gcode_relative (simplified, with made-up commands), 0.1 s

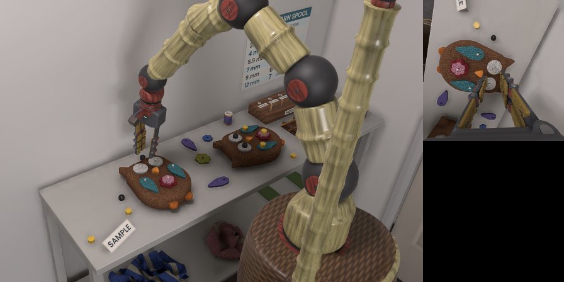R 645 -39 138, 11 0 -99, 98 15 11, 32. Base. Camera -203 863 1085, 45 -67 -59, -80 -59 7

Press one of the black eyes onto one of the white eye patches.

G91 G1 X0.6 Y20.8 Z-0.9 A0.7 B0.0 C-2.0 S32.5
